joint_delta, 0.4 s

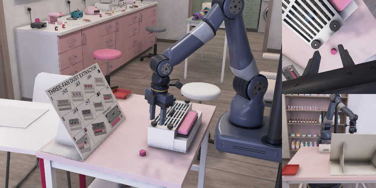R joints -43 30 94 -4 56 -17, 378 275 138, 5 -4 -100, -89 46 -7, 44. Torso joints 505. Base. Camera -3 1469 718, 33 -87 -35, -93 -36 2

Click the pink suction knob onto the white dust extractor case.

R496618389531501614500 B500500500
